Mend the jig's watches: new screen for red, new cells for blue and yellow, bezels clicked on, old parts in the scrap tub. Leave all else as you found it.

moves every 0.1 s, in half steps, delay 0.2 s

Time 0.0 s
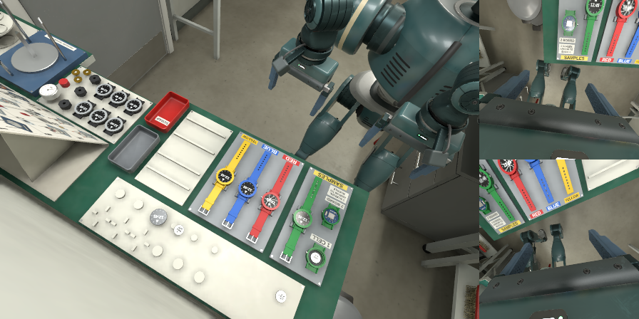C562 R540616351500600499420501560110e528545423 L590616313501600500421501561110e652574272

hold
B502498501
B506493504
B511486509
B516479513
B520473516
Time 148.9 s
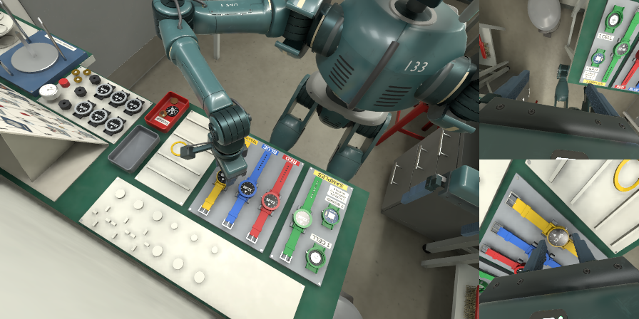C562 R502650316500600500453500588054e468592382 L606616283501600500414501550110e677584278

R430492546
R421496551
R419502551502502500500
R423508549
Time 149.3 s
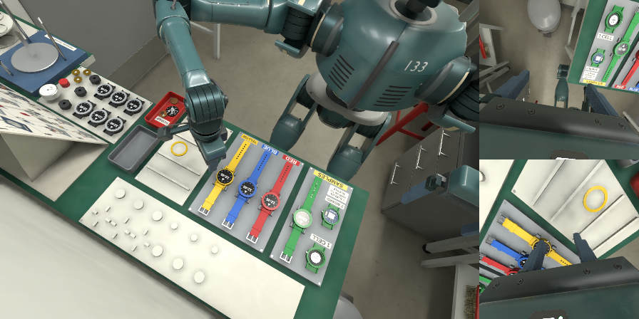C562 R489647324500600500453501588054e466590394 L606616283501600500414501550110e677584278

R436518542
R451530534
R468534521
R483532511
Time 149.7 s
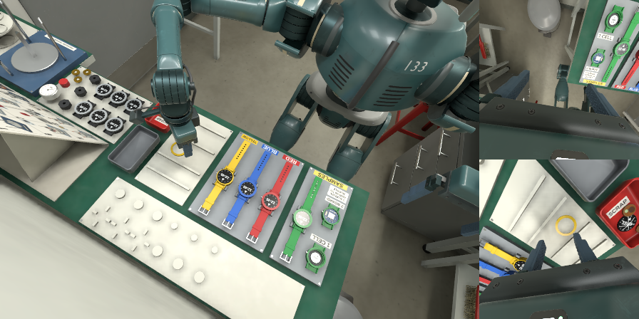C562 R473650334500600500454500589054e465593408 L606616283501600500414501550110e677584278

R496524502
R500516500500502500500
hold
R500502500
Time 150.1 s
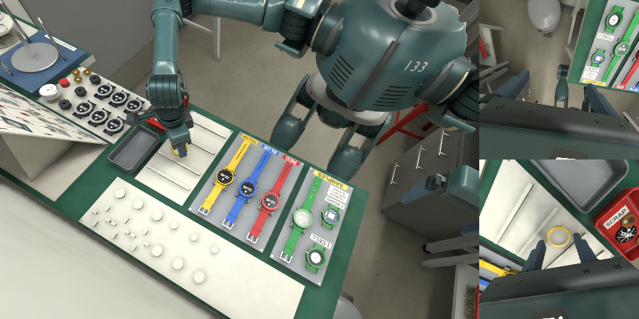C562 R470656336500600500454500589054e466595411 L606616283501600500414501550110e677584278

hold
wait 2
R498506500
R498512500
R500514500
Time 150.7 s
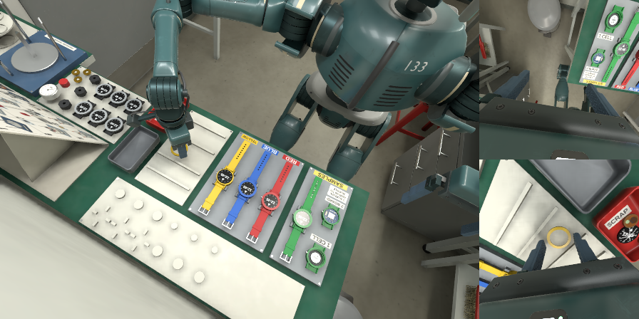C562 R470657336500600500455500589054e466595411 L606616283501600500414501550110e677584278

R500510500
R500506500
R500502500500500500489
hold
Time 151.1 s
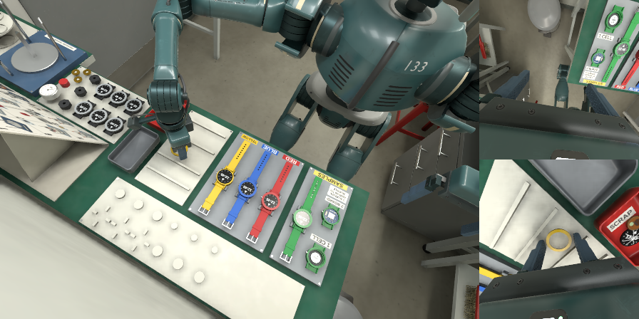C562 R470659336500600500455500589054e466596411 L606616283501600500414501550110e677584278

hold
hold
R500498500
R500482500500500500495
R502462498500502500500
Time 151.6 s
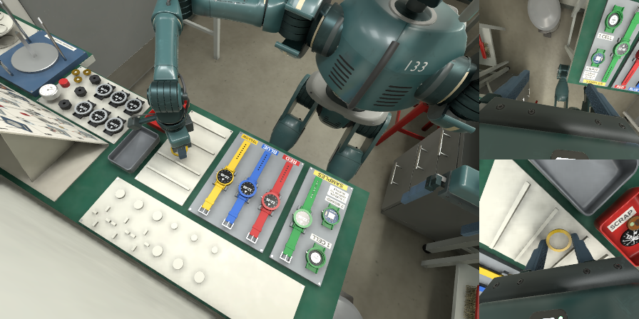C562 R470659336500600500455500589047e466596411 L606616283501600500414501550110e677584278

R511454493500512500500
R524454484500524500500e500482482
R545464470500536500500e499480466
R564478458500544502500e501482448
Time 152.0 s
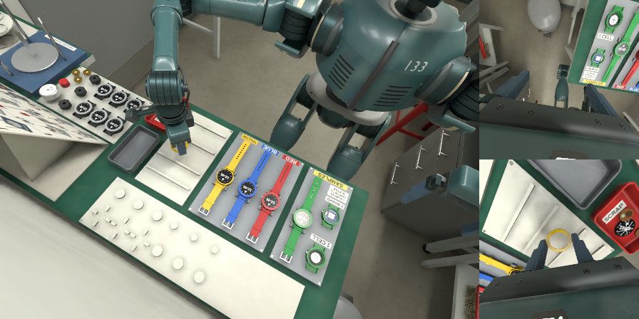C562 R471651335500600500461500592047e466594411 L606616283501600500414501550110e677584278

R577490451500550502500
R577496451500552500500
R575502452498554500500
R568506456498554500500
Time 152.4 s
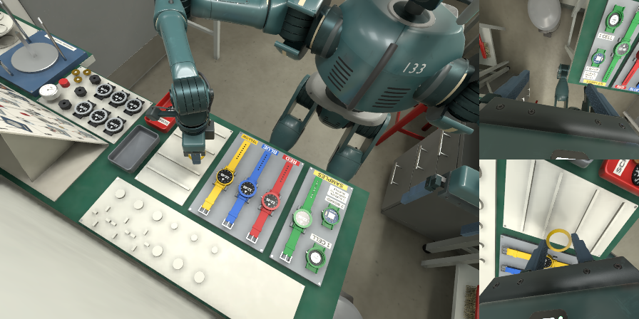C562 R486647326499600500494500600047e466591400 L606616283501600500414501550110e677585278

R560510461498550500500
R545516470500544500500
R528520480500534500500
R515520491498524500500
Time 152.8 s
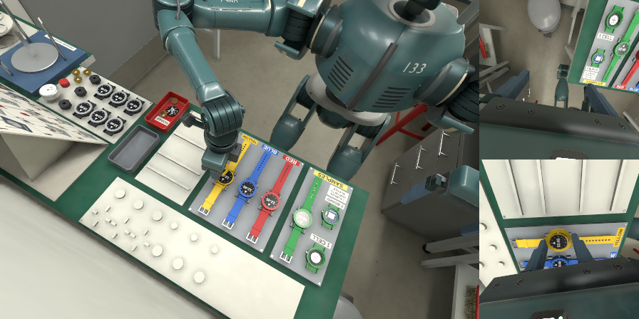C562 R500648317500600500533500595047e468590386 L606616283501600500414501550110e677584278

R506516497498512500500
R500512498
hold
hold
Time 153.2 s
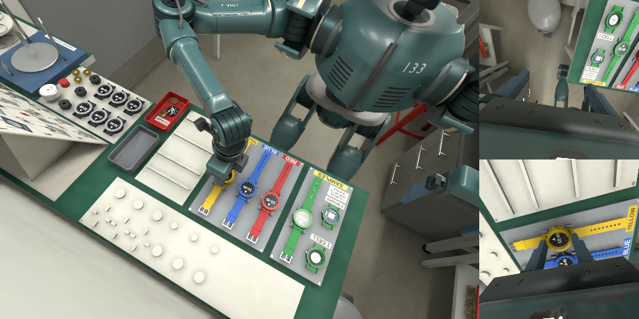C562 R503652315500600500547500588047e469591382 L606616283501600500414501550110e677584278

hold
R500504502
R500506502
R500508500
R500508500
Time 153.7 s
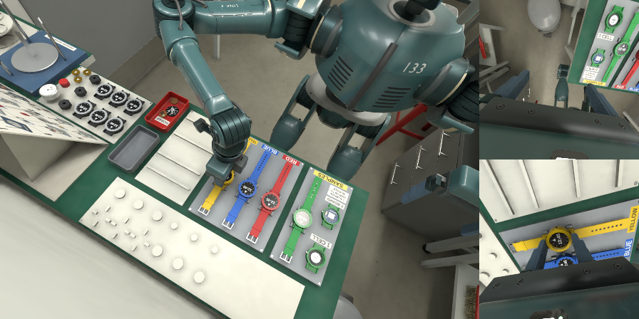C562 R503653315500600500546500589047e469592382 L606616283501600500414501550110e677584278

R500506500
R500502500500500500510
R500502500500500500505
hold
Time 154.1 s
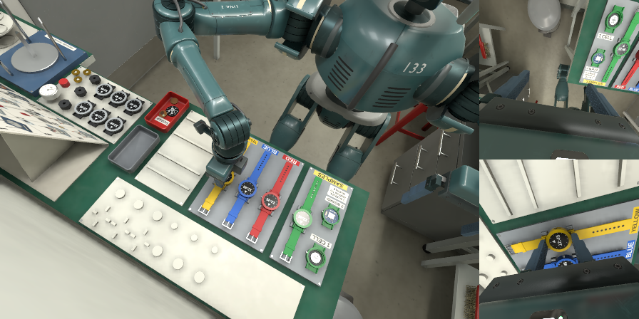C562 R503654315500600500546500589047e469592382 L606616283501600500414501550110e677584278

hold
hold
hold
R500492500
R500486500500500500486
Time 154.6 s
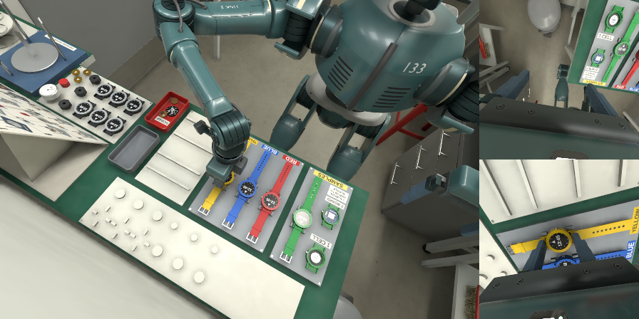C562 R503655315500600500546500589052e469592381 L606616283501600500414501550110e677584278

R500490500
R500496500
hold
R500500500
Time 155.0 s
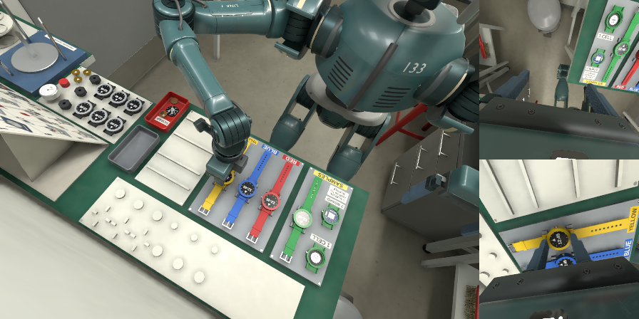C562 R503653315500600500546500589039e469592382 L606616283501600500414501550110e677584278

R500506500
R500512500
R500518500
R500520500
R500528500502500500500
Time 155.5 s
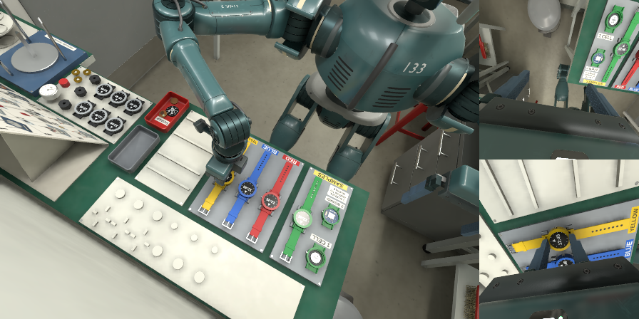C562 R503654315500600500546500589038e469592382 L606616283501600500414501550110e677584278

R500534500
hold
hold
R500516500
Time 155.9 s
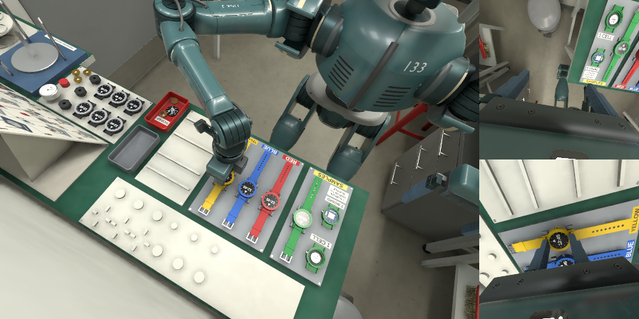C562 R503654315499600499546501589038e469592381 L606616283501600500414501550110e677584278

R500498500
R500482500
R500464500500500500540
R502444504500500500540
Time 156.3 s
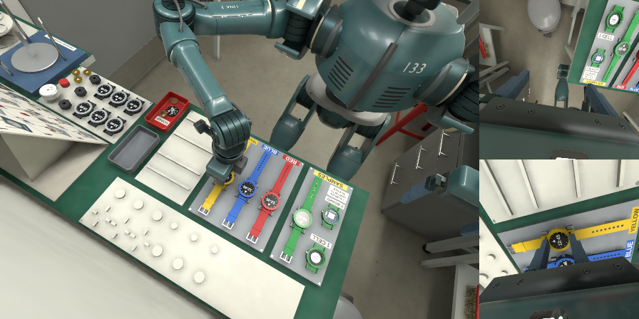C562 R503654315500600500546500589038e469592381 L606617283501600500414501550110e677585278

R503428506500500500540
R509418515500500500540
R512418523500500500540e503460516
R517430532500500500540
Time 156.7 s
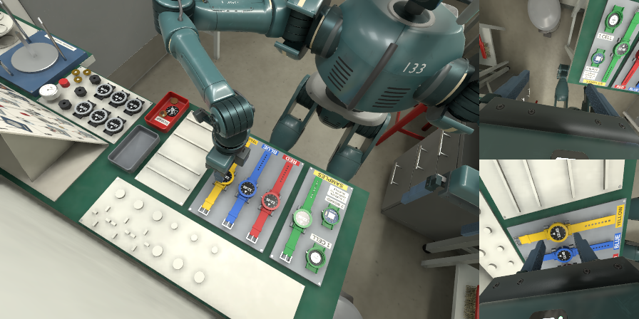C562 R503642316500600500546500589061e469588382 L606616283501600500414501550110e677584278

R519444536
R517462534
R514478527
R509490515
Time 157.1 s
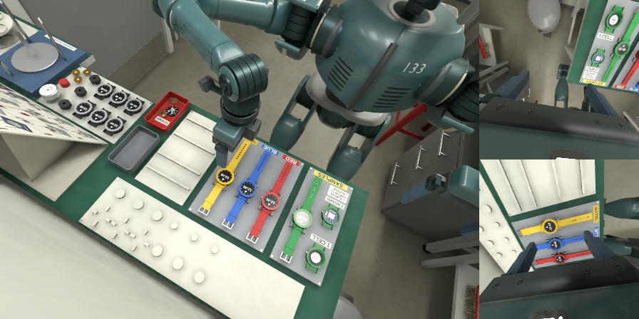C562 R507627322500600500547500589097e469581386 L606616283501600500414501550110e677584278

hold
hold
hold
hold
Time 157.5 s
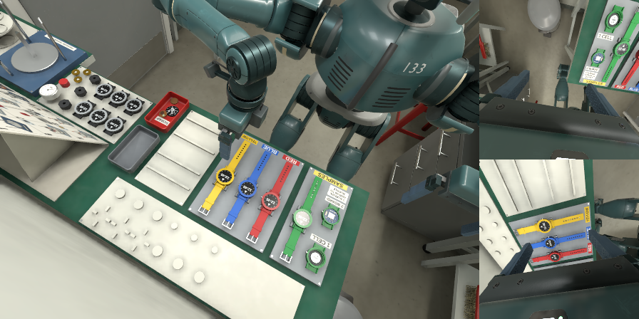C562 R509623326500600500547500589110e469580388 L606616283501600500414501550110e677584278

hold
hold
hold
hold
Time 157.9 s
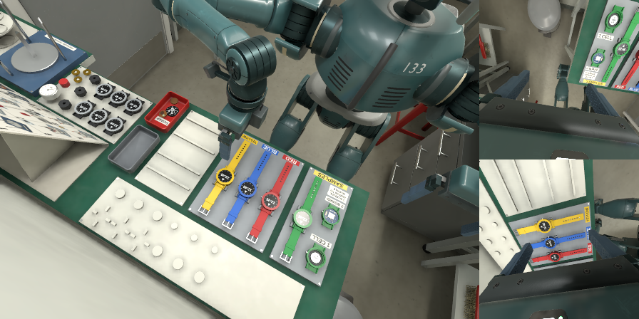C562 R509624326500600500547500589110e469580388 L606616283501600500414501550110e677584278

hold
hold
hold
hold
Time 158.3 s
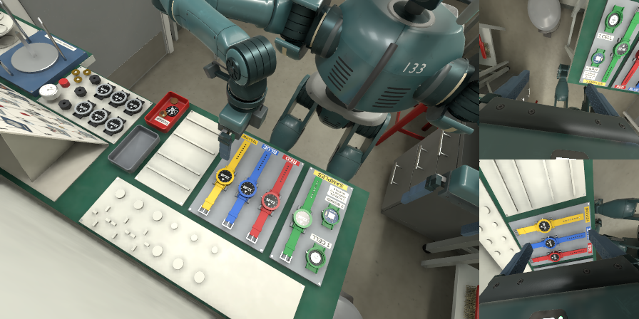C562 R509624326500600500547500589110e469580388 L606616283501600500414501550110e677584278

done
